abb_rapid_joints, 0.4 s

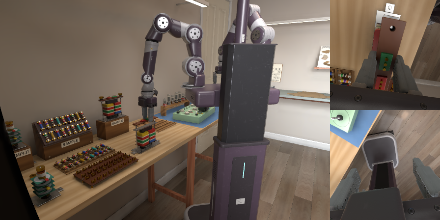R joints -17 0 27 118 0 36 17, 334 -102 303, 0 0 -100, 0 -100 0, 94. L joints 89 3 57 110 -2 9 47, 64 434 162, 0 0 -100, -72 -70 0, 31. Torso joints 818. Base. Camera -1015 508 498, 95 -15 -26, -15 -99 0
T_ROB_R: MoveAbsJ [-17.5,-0.1,26.7,117.8,0.0,35.7,17.5], vmax, fine, tool0;
T_ROB_R: g_MoveTo 94.0;
T_ROB_L: MoveAbsJ [89.0,3.4,57.4,109.6,-1.6,9.3,47.0], vmax, fine, tool0;
T_ROB_L: g_MoveTo 30.9;
Set_torso [817.9];
Set_base [0.0,0.0,0.0];

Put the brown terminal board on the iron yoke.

T_ROB_L: MoveAbsJ [88.9,5.1,58.4,108.4,-2.1,7.8,47.6], vmax, fine, tool0;
T_ROB_L: g_MoveTo 20.6;
Set_base [-0.1,0.1,0.0];
